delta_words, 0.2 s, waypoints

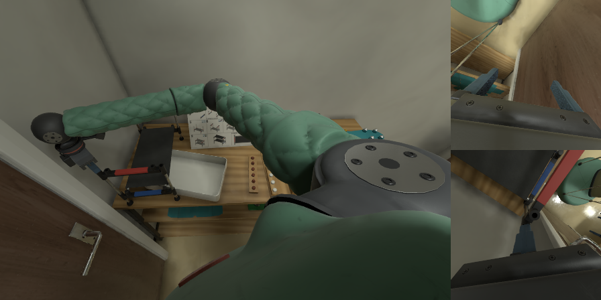R -482 545 365, 0 100 1, 78 1 -63, 0. L -296 959 -180, -25 87 42, -90 -5 -44, 110. Base. Head -38 50. Camera 1655, 0 76 65, 100 0 0

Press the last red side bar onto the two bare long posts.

R right 1 down 6 tipaway 0 L left 1 away 1 tipaway 0 B500500500 E501500
